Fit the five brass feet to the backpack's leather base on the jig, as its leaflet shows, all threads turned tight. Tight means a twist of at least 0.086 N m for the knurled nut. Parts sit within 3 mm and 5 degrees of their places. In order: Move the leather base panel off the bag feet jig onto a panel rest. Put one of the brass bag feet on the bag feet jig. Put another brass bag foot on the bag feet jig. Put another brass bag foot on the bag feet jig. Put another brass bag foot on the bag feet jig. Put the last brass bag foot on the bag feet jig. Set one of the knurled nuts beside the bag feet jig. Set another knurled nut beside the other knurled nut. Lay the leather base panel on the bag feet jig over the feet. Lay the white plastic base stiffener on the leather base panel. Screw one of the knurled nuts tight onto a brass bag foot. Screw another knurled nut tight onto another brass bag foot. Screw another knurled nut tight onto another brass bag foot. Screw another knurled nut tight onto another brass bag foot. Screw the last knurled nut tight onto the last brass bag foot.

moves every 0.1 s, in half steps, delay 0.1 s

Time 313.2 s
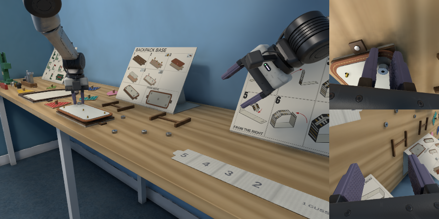C516 R543529383439564547449424539070e648472371 L406564491500600500595500532021e409465429

L525502488
L505500547
L482500578
L473498560
L477498513
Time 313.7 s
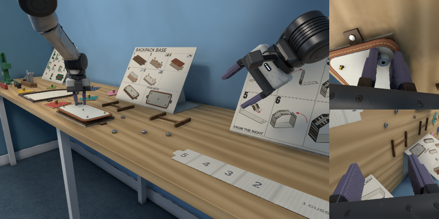C516 R543529382439565546449424539070e648472371 L408564492500600499594501533022e411466430

L496500455
L518502422
L529502444
L523500489e494496496
L505500547
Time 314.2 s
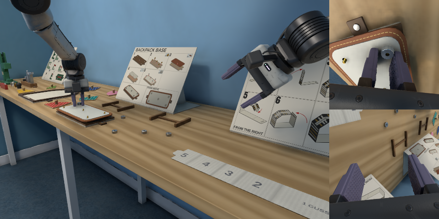C516 R543529383439565546449424539070e648472371 L409564484500600500595501532021e406464423

L480500578
L473498560
L477498513
L495500453
L518500422
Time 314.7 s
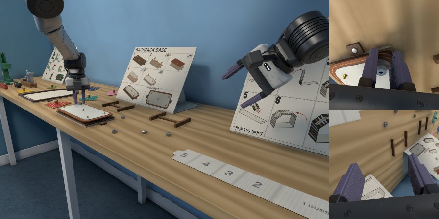C516 R543529383439564547449424539070e648472371 L405564494500600500595500532021e411466432

L528502442
L523502489
L506502546
L484500577
L475498559
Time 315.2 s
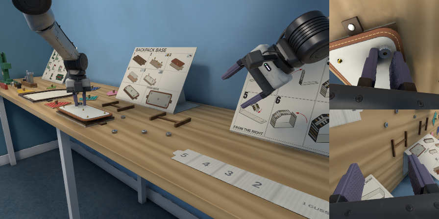C516 R543529383439565546449424539070e648472371 L409564487499600499595501533022e408465426

L477498518
L488502475
L504502458500500500479
L511502468
L510500489
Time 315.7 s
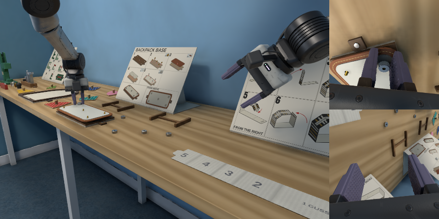C516 R543529383439565547449424539070e648472371 L406564491500600500595500532022e409465428

L504500500
hold
hold
hold
hold
L503500501500546500500
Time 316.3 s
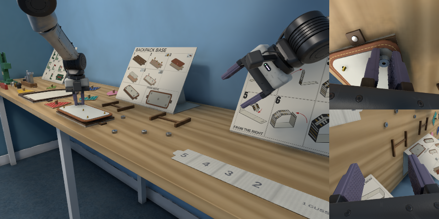C516 R543529383439564546449424539070e648472371 L407564489500600500595500532017e409465427

L503500501500592500500e492486511
L500500500500606500500
L500500500500608500500
L500500500500608500500
L500500500500608500500
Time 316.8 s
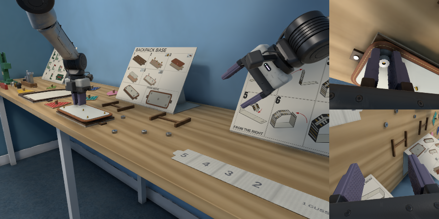C516 R543529383439564546449424539070e648473371 L408564490500600500587500451017e407463429

L500500500500608500500
L498498501500608500500
L498498501500610500500
L498498501500602500500
L498498501500562500500e498490510
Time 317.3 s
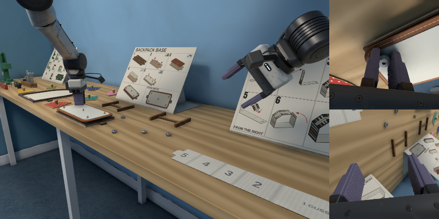C516 R543529383439565546449424539070e648473371 L408564489500600500503500400017e407461431

L498498501500522500500
hold
hold
L497498504500546500500
L497498504500584500500
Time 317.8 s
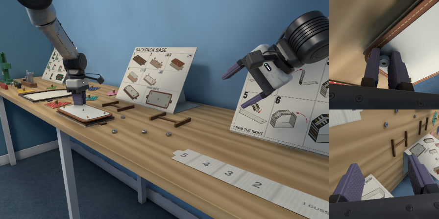C516 R543529383439565546449424539070e648472371 L408564489500600500481500402017e406460432

L497498504500562500500
L497498504501524502500
hold
hold
L499498503502528499500
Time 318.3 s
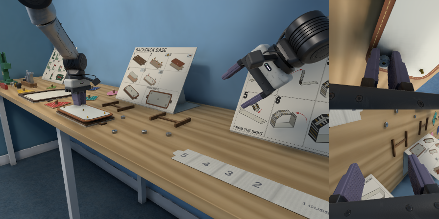C516 R543529383439565546449424539070e648472371 L408564489500600500446500416017e406459432

L499498503502552499500
L499498503500540500500
hold
hold
hold
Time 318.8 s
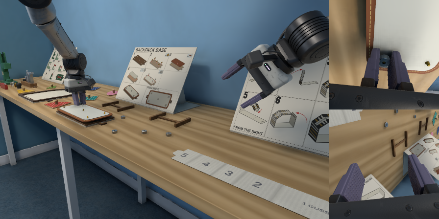C516 R543529383439565546449424539070e648472371 L408564489500600500426500432017e406459433

hold
hold
L500498504
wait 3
L500498504502530499500
L500498504502554499500
L502498504500540500500
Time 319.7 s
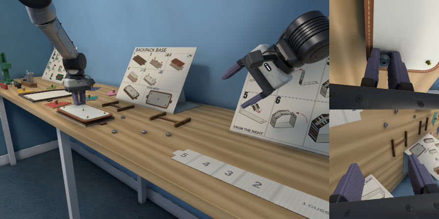C516 R543529383439565546449424539070e648472371 L407564489500600500421500439017e406459433

hold
hold
L501500502502500499510
L501500502502500499505
hold
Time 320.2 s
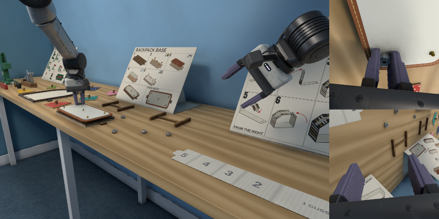C516 R543529383439565546449424539070e648472371 L407564489500600500411500454016e406459433

hold
hold
L502500499
L501500497500492500500
L499500498500458500500
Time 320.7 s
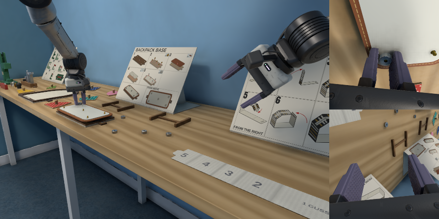C516 R543529383439565546449424539070e648472371 L408564490500600500411501454021e406459433

L500500500500422500500
L500500500500404500500e500502500
L502500499500402500500
L500500500500402500500
L502500499500400500500
